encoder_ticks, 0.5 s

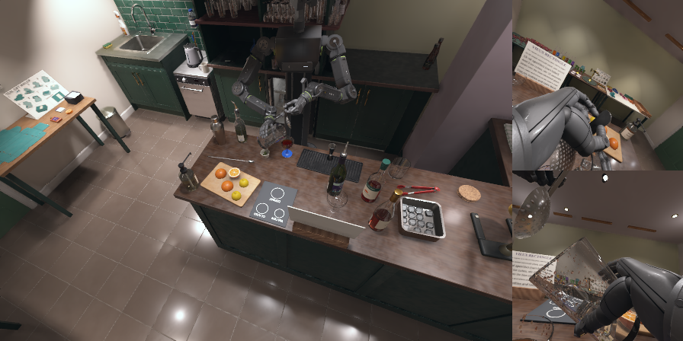R joints 37 35 -68 99 -49 -58 130, 615 -106 161, 82 33 -48, 58 -43 69, 81, tips 13 -10 103, 17 90 103, 3 90 106, -11 89 103, -23 88 85. L joints 46 22 -39 106 36 -48 94, 600 -28 347, 19 -94 -29, -98 -20 0, 8, tips 14 -24 91, 15 -53 91, 5 -37 57, -8 -35 51, -18 -34 46. Torso joints 925. Base. Camera 1604 98 1141, -59 -19 -79, -19 98 -10
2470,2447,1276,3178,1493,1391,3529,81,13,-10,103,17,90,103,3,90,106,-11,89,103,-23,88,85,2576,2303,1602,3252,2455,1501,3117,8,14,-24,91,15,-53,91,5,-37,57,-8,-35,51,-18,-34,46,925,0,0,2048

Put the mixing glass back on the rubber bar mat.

2444,2488,1345,3372,1641,1304,3585,72,12,28,103,17,62,107,4,72,107,-9,77,105,-23,88,85,2608,2351,1654,3254,2593,1544,3089,4,14,-26,89,16,-49,90,5,-37,56,-8,-34,50,-17,-34,45,923,0,0,2048
